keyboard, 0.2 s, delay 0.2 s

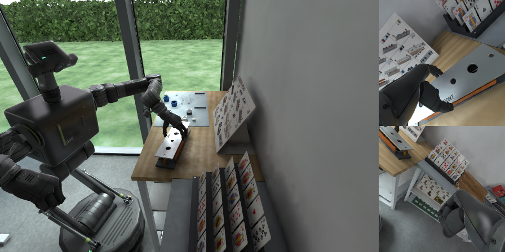R -400 488 350, 0 100 0, 100 0 0, 0, tips 21 44 80, 17 48 125, 6 43 74, -10 40 66, -22 39 59. L -92 584 794, 1 100 1, -97 1 24, 80, tips 15 0 124, 24 -95 126, 6 -96 125, -10 -42 56, -22 -41 51. Base. Camera 654, -1 55 83, 100 3 0

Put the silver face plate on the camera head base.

L> f2 x15
